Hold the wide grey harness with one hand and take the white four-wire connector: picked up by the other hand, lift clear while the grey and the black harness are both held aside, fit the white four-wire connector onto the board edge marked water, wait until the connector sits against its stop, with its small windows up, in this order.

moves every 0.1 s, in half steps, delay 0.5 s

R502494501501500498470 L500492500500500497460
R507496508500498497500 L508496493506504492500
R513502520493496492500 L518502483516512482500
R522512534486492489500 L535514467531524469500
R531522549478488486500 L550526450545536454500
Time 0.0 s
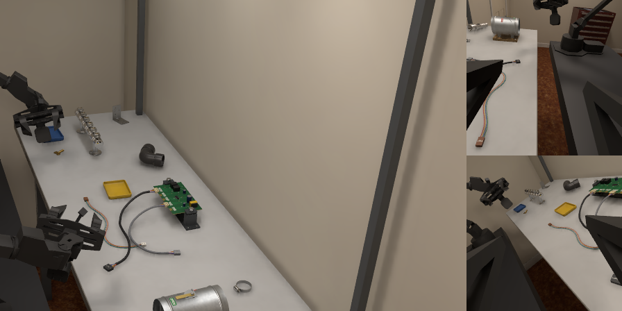C526 R423705579496512599598519502066 L374706690537508407408516465066

R538532559474484485500 L563536437554546443500
R544542568469480484500 L569540429558552434500
R547546573465480483500 L572544424559558429500
R549550578463480482500 L574544423558560426500
R549550580463480482500 L574544423555564424500
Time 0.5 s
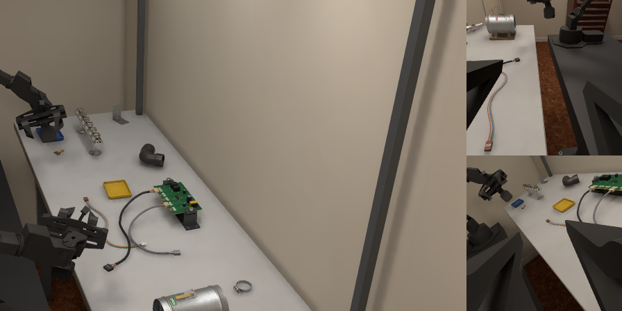C526 R424707581494517598599516503036 L377707687531514406408528474052

R549552580463478482500 L575542424552566422500
R549552580463478482500 L575542424550568420500
R548552579462478481500 L575540424548570421500
R548550579462478481500 L575540424546570419500
R546550578463476479500 L575540424543572420500
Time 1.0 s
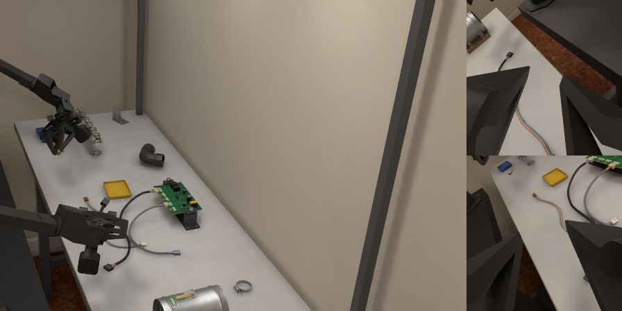C526 R432717593485540590599508513036 L389716674509542410428566523026

R546550578465476481500 L577540425542574419500
R546550575465476481500 L578538424540576417500
R543550573463476482500 L578536424540578417500
R541550571466478482500 L579534422539578419500
R532552570472482484500 L575532424536576422500
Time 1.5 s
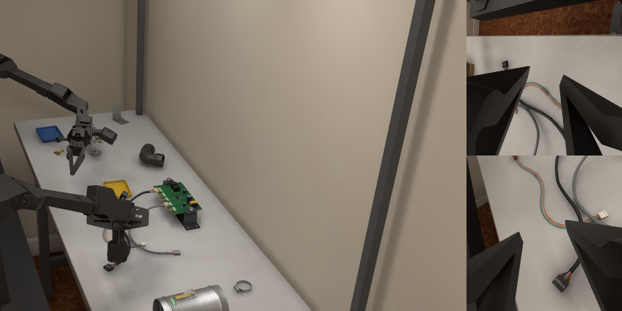C526 R440728607478564574597504526036 L403726661500568427489573567026

R520556566481486488500 L573528427534572425500
R508554559489492492500 L563520437528562436500
R498550549496494495500 L552512449522548449500
R497534538 L537502465513532462500
R499516527 L524492478
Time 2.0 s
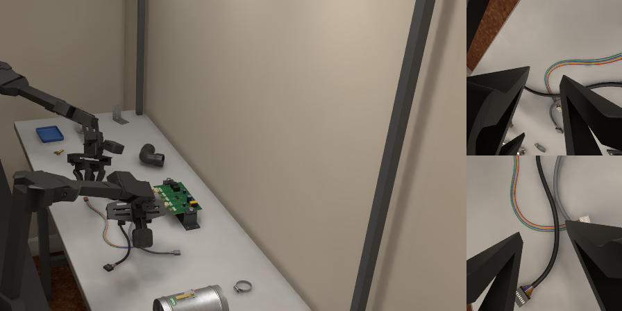C526 R448739620476582552592502539036 L417735648507584447558540571026

R503498520505500496500
hold
hold
R499492517
R493504525
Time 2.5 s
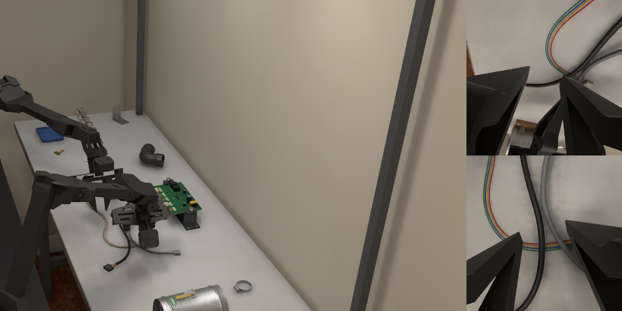C526 R449751628477587543590502544036 L426742638520588457588503547026

R486518535504502498500
R483526539
R484524538
R489520534
R494510528506500499500
hold
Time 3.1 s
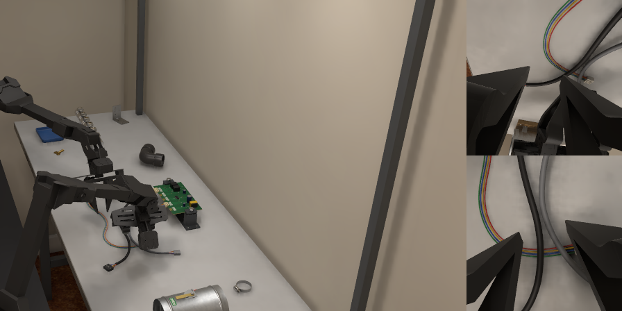C526 R448753630477587544590502544036 L427742638521588458589501546026

hold
hold
R503486512505500496464
hold
hold
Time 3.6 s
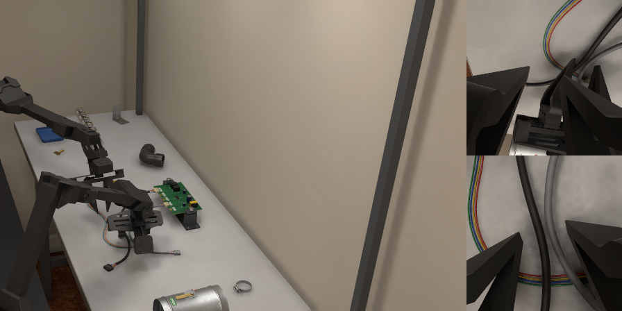C526 R445760634477587543590502543036 L427742638521588458589501546026

hold
hold
hold
R503486510
hold
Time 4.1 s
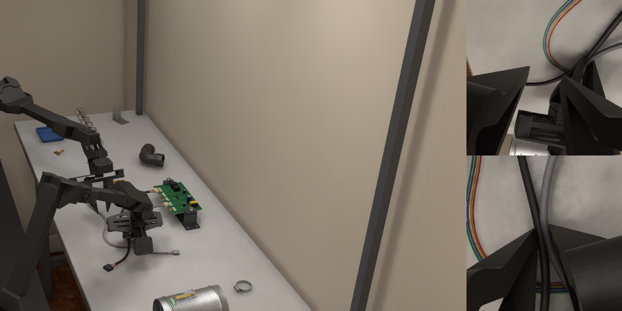C526 R445761635477587544590502543010 L427742638521588458589501546026

hold
hold
hold
hold
L505482494
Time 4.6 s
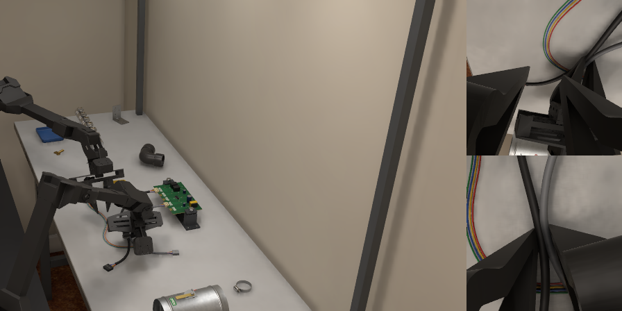C526 R445761635477587544590502543010 L427742638521588458589501546026

hold
hold
L505482494
hold
hold
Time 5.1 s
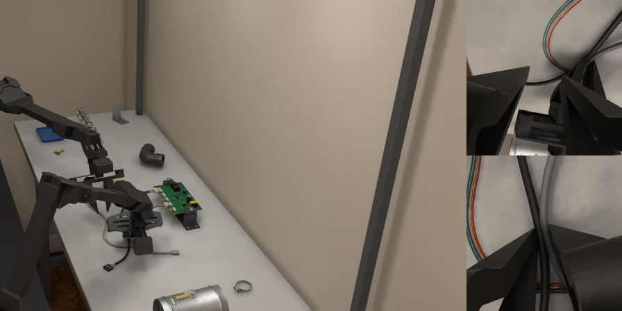C526 R445761635477587544590502543010 L427742638521588458589501546026

hold
hold
hold
hold
hold
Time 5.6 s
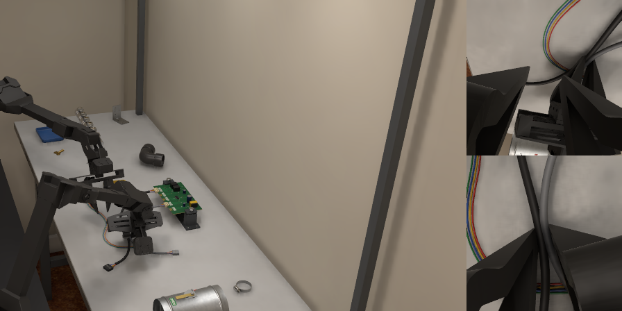C526 R445761635477587544590502543010 L427742638521588458589501546026

hold
hold
hold
hold
hold
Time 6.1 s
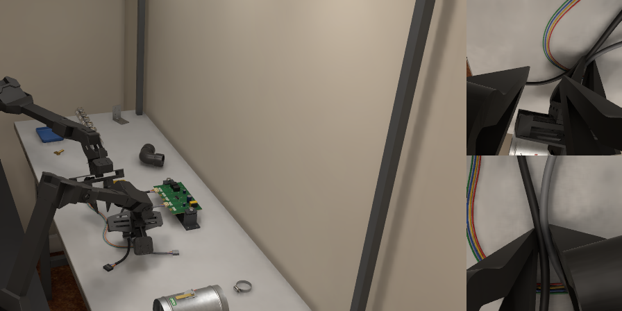C526 R445761635477587544590502543010 L427742638521588458589501546026

hold
hold
hold
hold
hold
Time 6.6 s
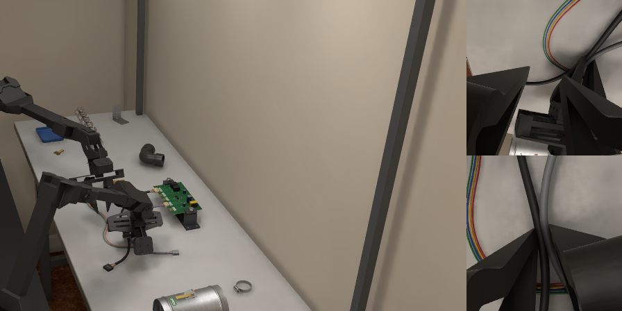C526 R445761635477587544590502543010 L427742638521588458589501546026

hold
hold
hold
hold
hold
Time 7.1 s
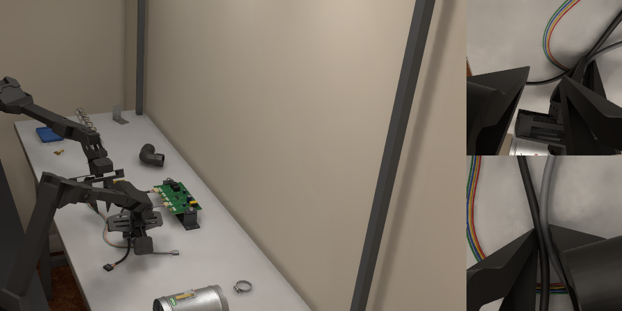C526 R445761635477587544590502543010 L427742638521588458589501546026

hold
hold
hold
hold
hold
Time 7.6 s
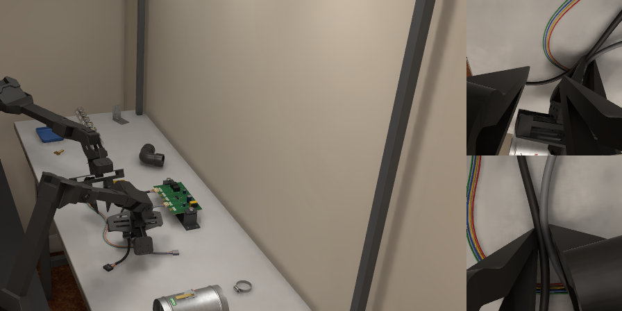C526 R445761635477587544590502543010 L427742638521588458589501546026

hold
hold
hold
hold
hold
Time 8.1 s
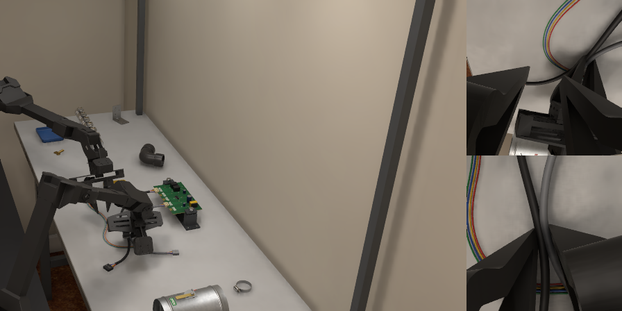C526 R445761635477587544590502543010 L427742638521588458589501546026

hold
hold
hold
R504472508 L502492494
R504450508505500496500 L502510491498500499500
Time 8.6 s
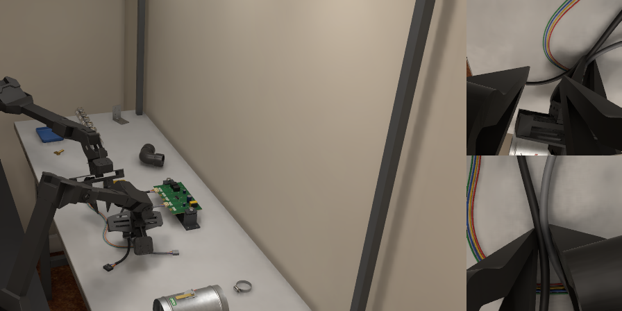C526 R445761635477587544590502543010 L427742638521588458589501546026

R511436508505496496500 L498528489
R526426509505492496500 L497544488499502502500
R545420514505486496500 L496546485
R565422517508480496500 L498542486
R575434517507478498500 L498534486
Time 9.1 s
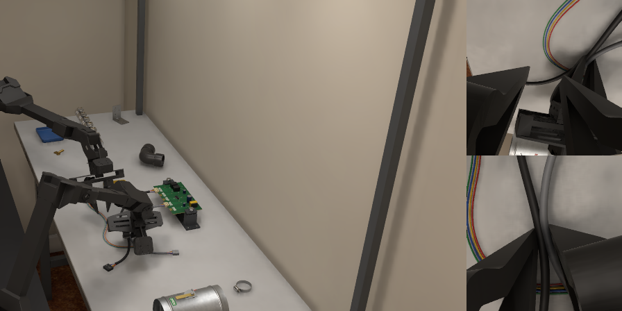C526 R445761635477587544590502543010 L427742638521588457589501546026

R575454517504476498500 L500524487498500499500
R568462516504480498500 L501514488
R558466514504482498500
R544470511504486498500
hold
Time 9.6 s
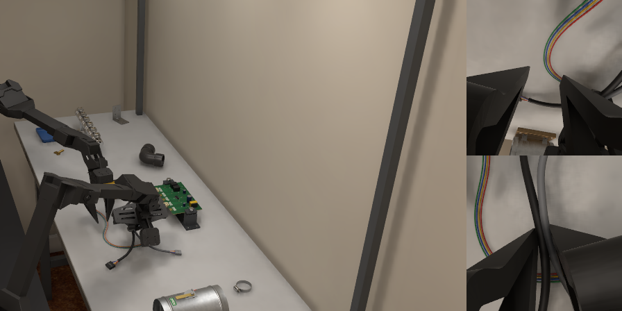C526 R449753636474587542588503548010 L427750636520588458589501546026

hold
hold
hold
hold
hold
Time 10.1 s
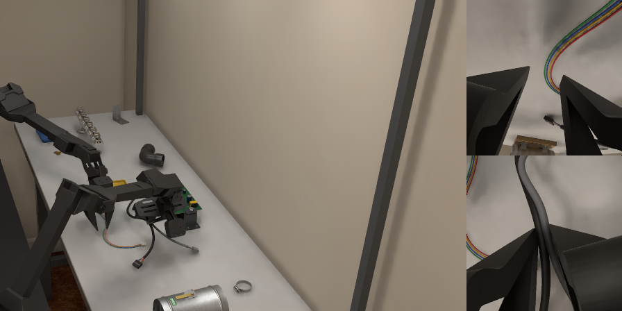C526 R460749638468587538580503560010 L427755636520589458589502546026

hold
hold
hold
hold
hold
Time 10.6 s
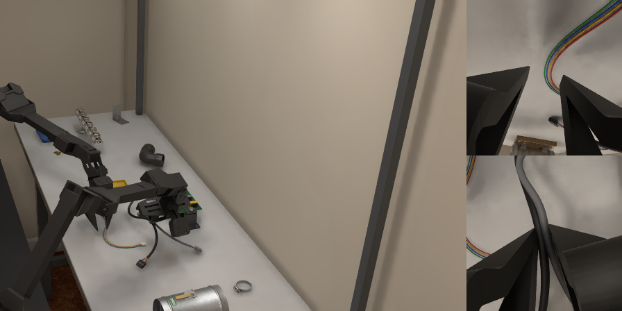C526 R461749638467587538579503561010 L427755636520589458589502546026

hold
hold
hold
hold
hold
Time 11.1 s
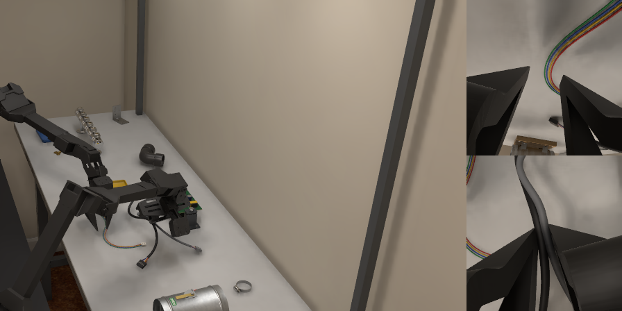C526 R461749638467587538579503561010 L427755636520589458589502546026

hold
hold
hold
hold
hold
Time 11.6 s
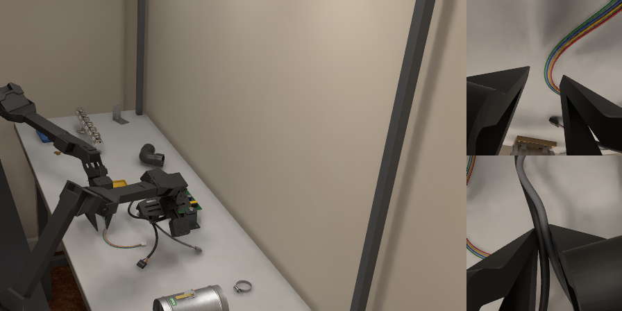C526 R461749638467587538579503561010 L427755636520589458589502546026

hold
hold
hold
hold
hold
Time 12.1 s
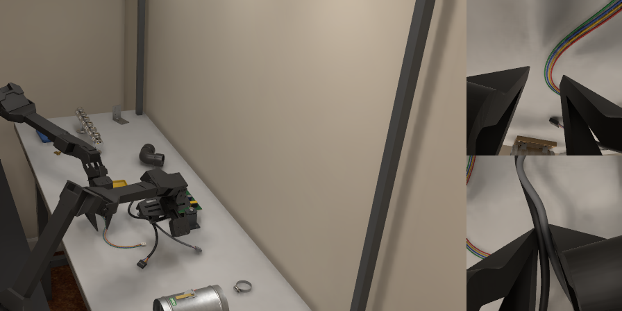C526 R462749638467587538579503561010 L427755636520589458589502546026

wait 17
L502486494
hold
hold
hold
hold
hold
hold
hold
L511492486497500498494
L518498476
L526506469
L527508465
L525510467
L520510470
L515508476
L512504481
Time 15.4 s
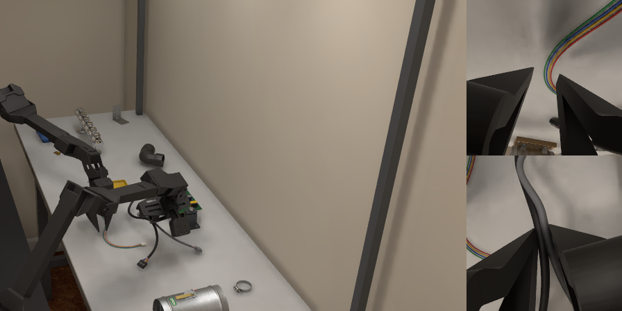C526 R462749638467587538579503561010 L428756634520588458589502546020

L509500484
hold
hold
hold
hold
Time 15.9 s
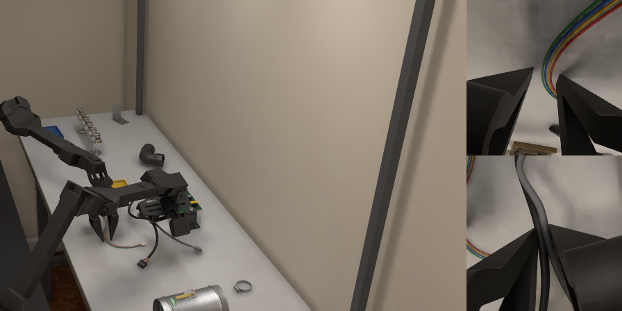C526 R462749638467587538579503561010 L432761630520588458589502546020

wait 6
L498500489498500499487
hold
hold
L504500495
hold
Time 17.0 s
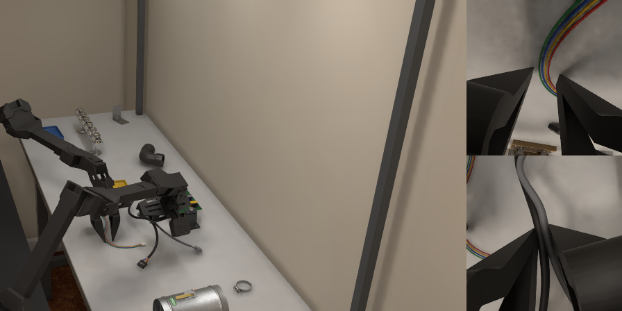C526 R462749638467587538579503561010 L433761629520588457589502546020

L505484494498500496500
L508458493496500495500
L509434492496500492500
L509412492494500491500
L509406492493500490500
L509406492
L509408492
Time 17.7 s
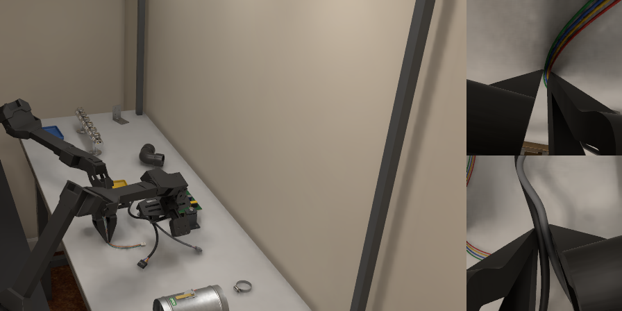C526 R462749638467587538579503561010 L433761629520588457589502546005

hold
hold
L510416493
hold
hold
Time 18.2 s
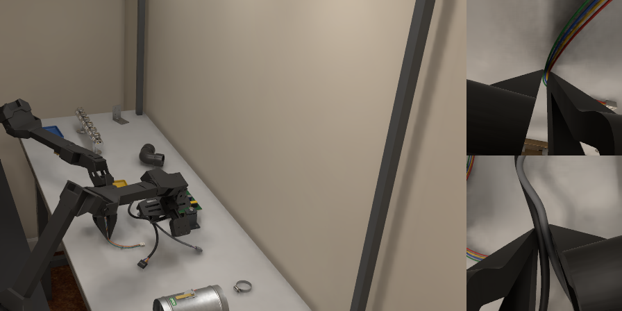C526 R462749638467587538579503561010 L433757629519588457589503546005

hold
hold
hold
hold
hold
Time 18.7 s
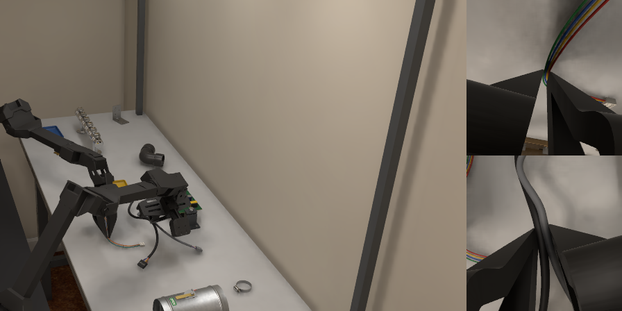C526 R462749638467587538579503561010 L432757629519588457589503546005

hold
L500424493
L488428493493500490500
L468430493
L452432491493502490500
L437430490
L429430494
L430432510
L438434526493502490500
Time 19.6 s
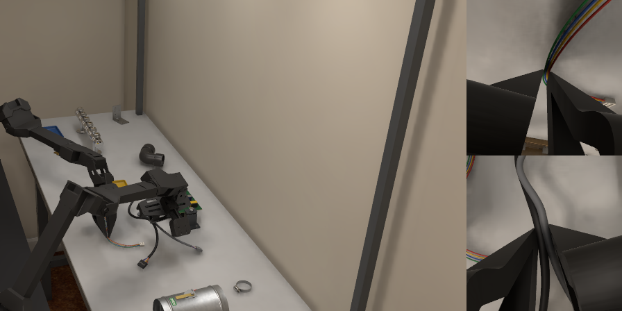C526 R462749638467587538579503561010 L432757629519588457589503546005

L450438542
L460442550
L470448550
L478452546
L484458538
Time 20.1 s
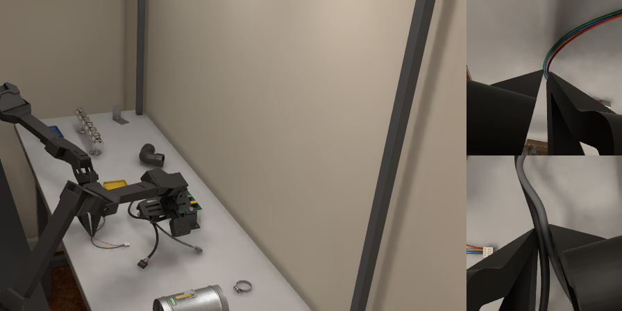C526 R462749638467587538579503561010 L420757630519589457589503545005

L491460531
hold
hold
L506450502
hold
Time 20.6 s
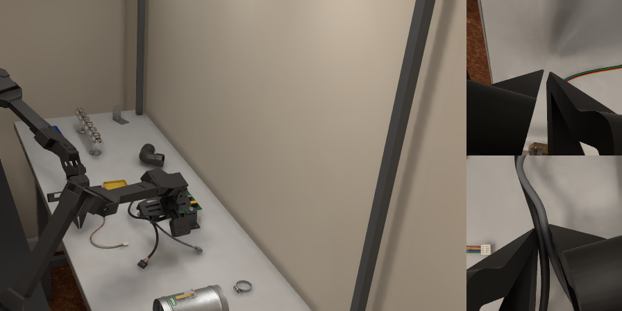C526 R462749638467587538579503561010 L410757639518588457590503544005

hold
hold
hold
hold
hold
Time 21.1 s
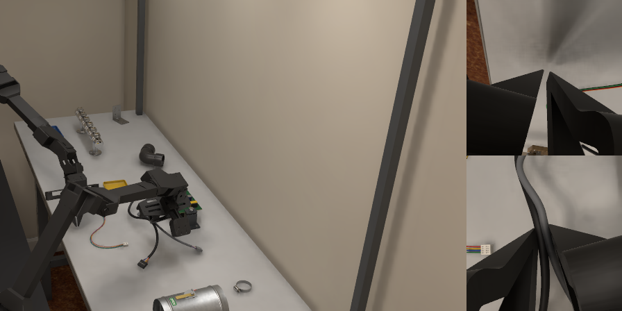C526 R462749638467587538579503561010 L408758643518588457590503544005

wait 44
L511450496
hold
L512450494494498491516
L518452486494492491500
L527454475496482492500
L536452459496474492500
L542456449498466493500
L544470443501460496500
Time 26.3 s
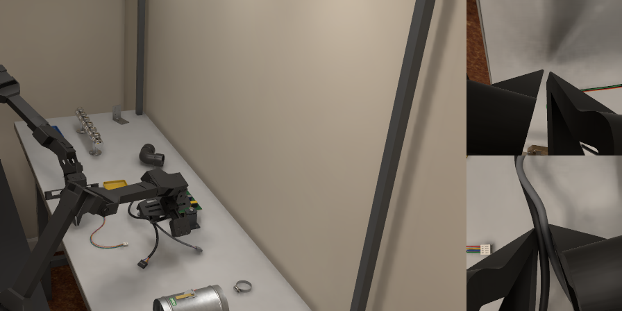C526 R462749638467587538579503561010 L407758643519588457589503545005

L546480442501456496500
L546486442501456496500
L545488444501458496500
L543488447501460496500
L539488452501462496500
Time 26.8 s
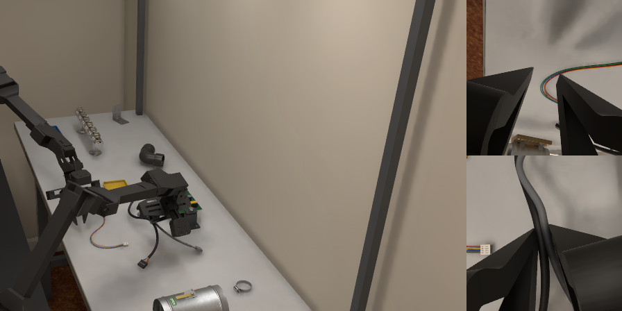C526 R462749638467587538579503561010 L412754639526588460581503558021

L535488457501468496500
L531488463499472494500
L524486468499478494500
L519484475499484494500
L513484482498490496500
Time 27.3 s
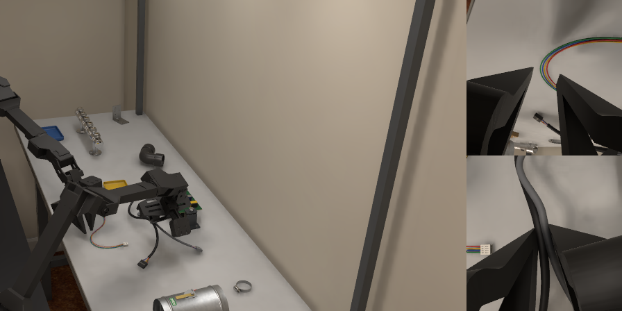C526 R462749638467587538579503561010 L420754629536589471559502580021

hold
L506482492
hold
hold
hold
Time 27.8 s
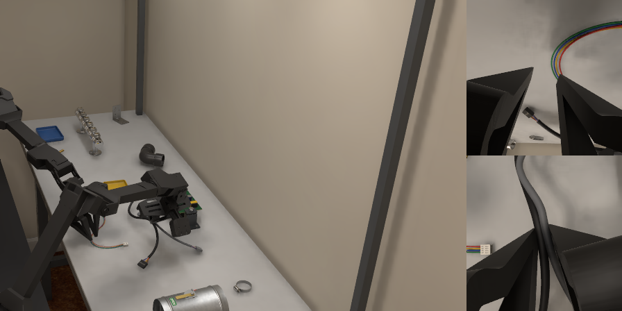C526 R462749638467587538579503561010 L424755624542588479545500590021

hold
hold
hold
hold
hold
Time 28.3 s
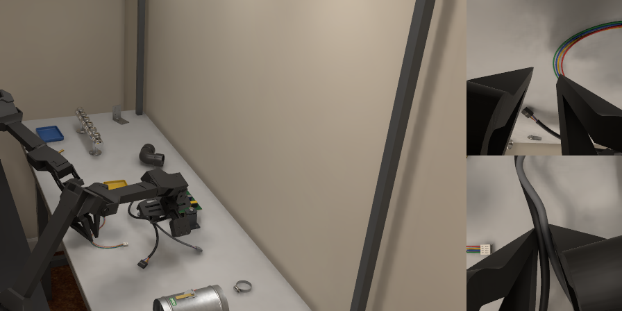C526 R462749638467587538579503561010 L425755624542588479543500590021

hold
hold
hold
hold
hold
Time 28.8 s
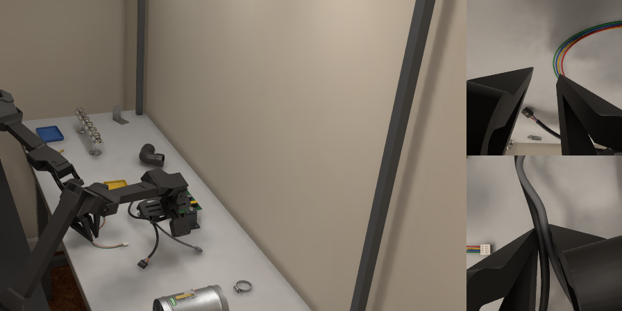C526 R462749638467587538579503561010 L425755624542588479543500590021

hold
hold
hold
hold
hold
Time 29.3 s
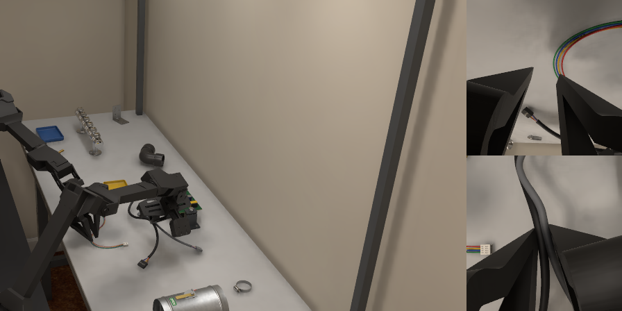C526 R462749638467587538579503561010 L425755624542588479543500590021

hold
hold
hold
hold
hold
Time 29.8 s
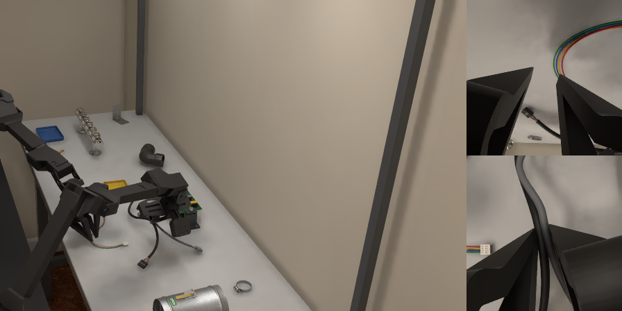C526 R462749638467587538579503561010 L425755624542588479543500590021

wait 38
L510498503
L517514511497500498500
L526522512
L532526514497498498500
L530520507
L526508499495500496500
L519496495
hold
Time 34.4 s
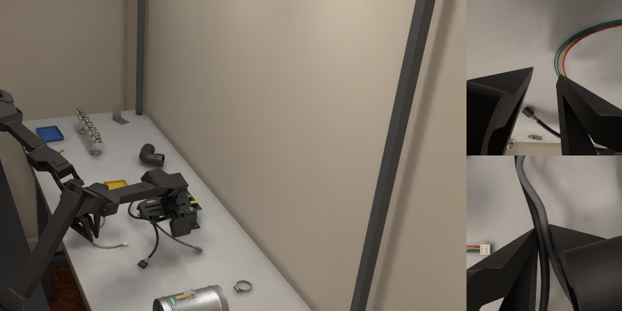C526 R462749638467587538579503561010 L425755623542588479544501590021

hold
hold
hold
hold
hold
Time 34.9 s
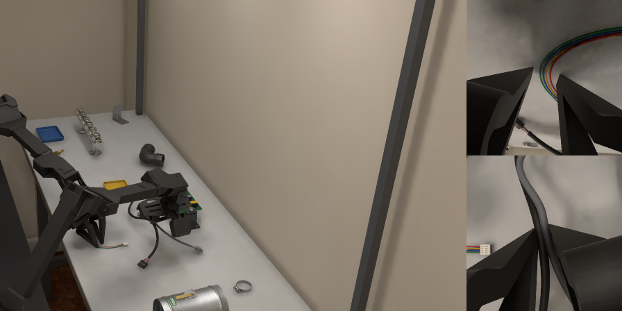C526 R462749638467587538579503561010 L428761625542588479543501590021

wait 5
L510494500498500496486
hold
hold
hold
L507484498497500498500
L508460496495500496500
L508436496495500494500
